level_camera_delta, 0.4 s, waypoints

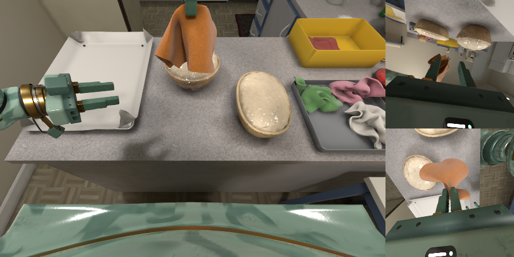R -3 147 347, 0 100 5, 1 5 -100, 6. L -201 305 275, 84 31 44, -46 0 89, 41. Base. Head 0 60. Camera 498, 0 87 50, 100 0 0

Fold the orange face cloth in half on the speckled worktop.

R500500500500500500501 B500500500
